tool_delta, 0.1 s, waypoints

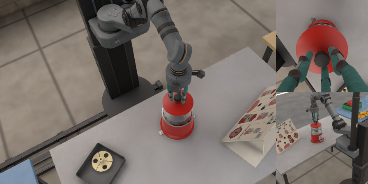R 64 1034 638, 0 100 0, 69 0 -72, 42. Base. Camera 1305, -9 83 55, 99 11 0

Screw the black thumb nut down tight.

R500500500500500447500 B500500500
